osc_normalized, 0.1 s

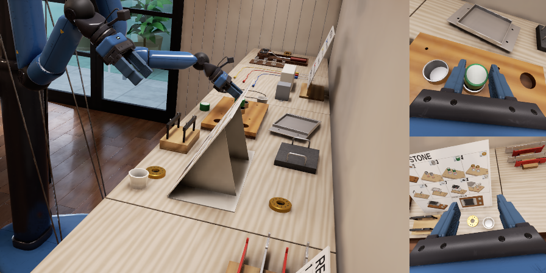R 497 -313 322, 77 6 -64, 7 -100 0, 70. L 662 381 105, 82 10 -56, 11 -99 0, 44. Base. Camera 905 -1293 603, -20 90 -38, 96 26 10

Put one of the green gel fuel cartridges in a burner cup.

[0.000, 0.000, 0.000, 0.000, 0.000, 0.000, -0.50, 0.002, -0.002, -0.010, 0.000, 0.000, 0.000, 0.28, 0.000, 0.000, 0.000]
